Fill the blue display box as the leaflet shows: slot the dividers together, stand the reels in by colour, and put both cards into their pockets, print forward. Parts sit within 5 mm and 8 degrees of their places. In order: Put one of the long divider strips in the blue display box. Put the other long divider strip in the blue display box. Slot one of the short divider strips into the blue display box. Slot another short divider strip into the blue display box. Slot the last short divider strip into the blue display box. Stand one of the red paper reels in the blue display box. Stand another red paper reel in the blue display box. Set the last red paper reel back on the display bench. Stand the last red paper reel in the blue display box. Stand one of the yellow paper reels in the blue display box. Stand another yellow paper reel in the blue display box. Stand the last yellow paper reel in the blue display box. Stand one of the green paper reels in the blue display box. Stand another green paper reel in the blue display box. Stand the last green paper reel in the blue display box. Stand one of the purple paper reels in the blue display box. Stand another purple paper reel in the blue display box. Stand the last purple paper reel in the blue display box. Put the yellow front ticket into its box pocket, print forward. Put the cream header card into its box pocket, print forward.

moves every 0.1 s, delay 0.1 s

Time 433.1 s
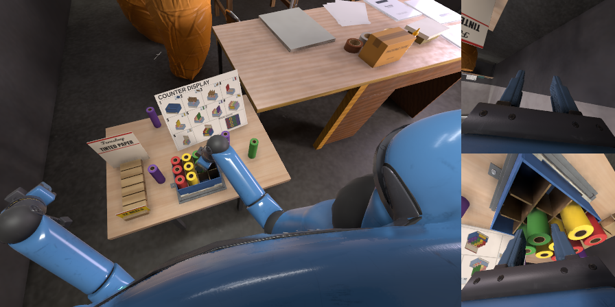C560 R470693350463591518455500411046e538654276 L355646302438560551436500423047e442655230

R501482501
R510483505
R524485512
R536490518
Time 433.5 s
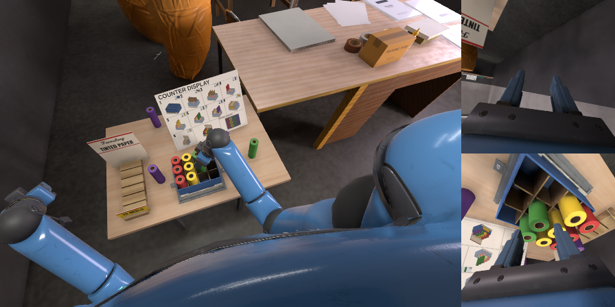C560 R472685351463591518455500411062e538654278 L355646302438560551436500423047e443655230

R543497521
R545500522
R546499522
R546498522500500499500
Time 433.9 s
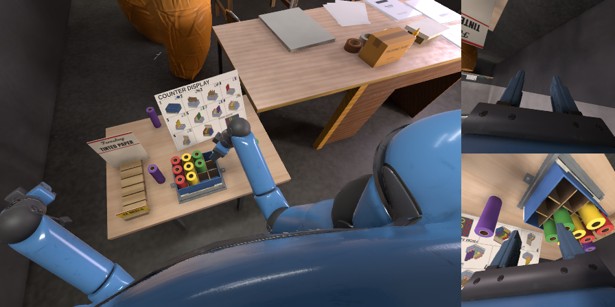C560 R490682360463591518455499411063e541654279 L355646302438560551436500423047e442655230

R546500522
R546501522
R546500522
R545500521
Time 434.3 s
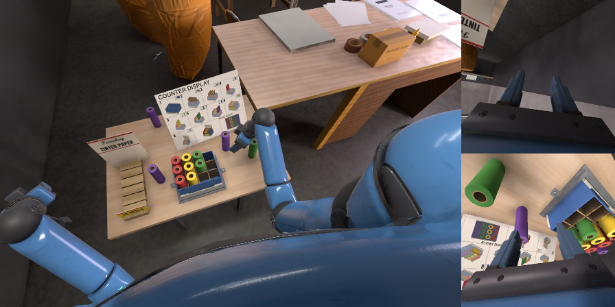C560 R508682368463591518455500410063e545653284 L355646302438560551436500423047e443655230

R544501520
R534505515
R518511508
R506511503
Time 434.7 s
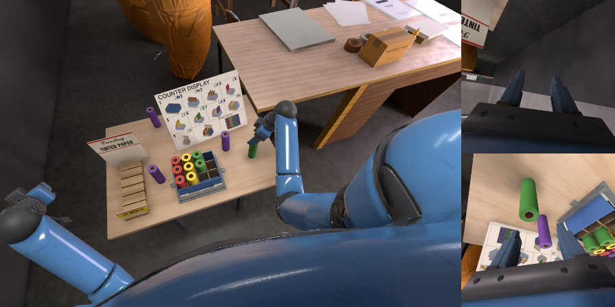C560 R529683377463591518456499410063e549651290 L355646302438560551436500423047e442655230

hold
R500500500
hold
hold
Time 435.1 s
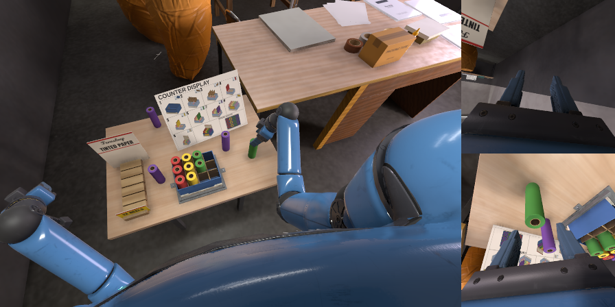C560 R531686378464591518455500410063e549651290 L355646302438560551436500423047e443655230

R501506500
R501514501
R501522501
R501527501
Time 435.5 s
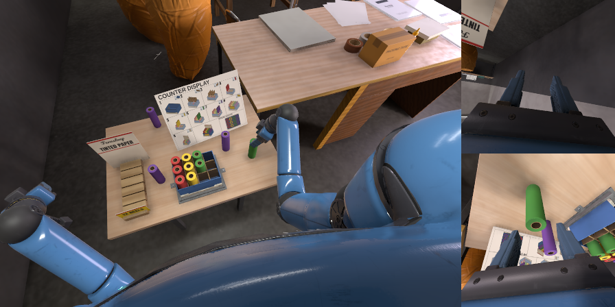C560 R531689379464591518455500411063e549651290 L355646302438560551436500423047e442655230

R501524501
R501516501
R501508500
hold
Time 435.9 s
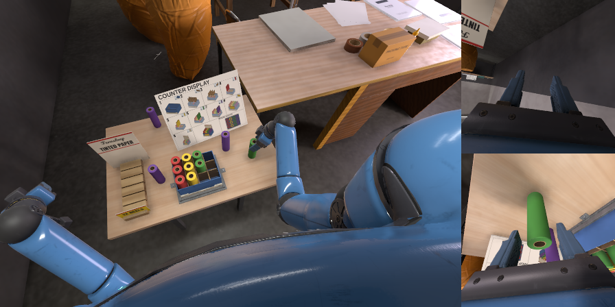C560 R531699379464591518455500410063e549651289 L355646302438560551436500423047e442655230

hold
R499500500501500500460
R499500500500500500460
R500499499500500500460
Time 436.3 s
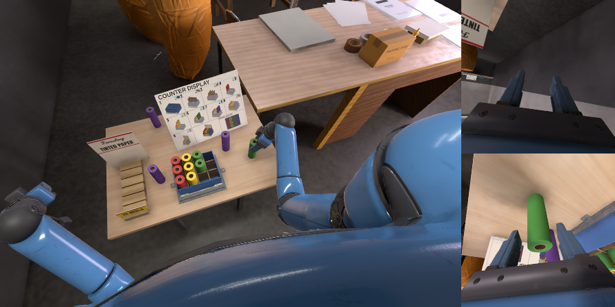C560 R531700379464591518455500411063e549652289 L355646302438560551436500423047e442655230

hold
R500500500
R500500500500500500460
R500500500500500500490
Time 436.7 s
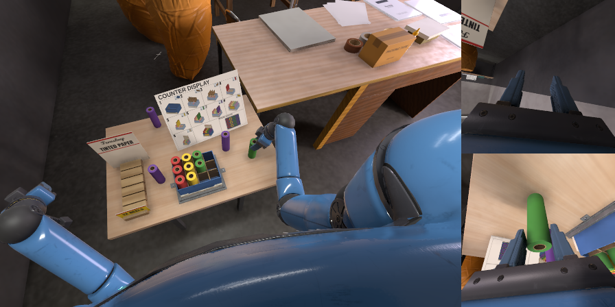C560 R531700379464591518455500411041e549652289 L355646302438560551436500423047e442655230

R500500500500500500490
R500499500500500500490
R500492500
R499482500
R495469497
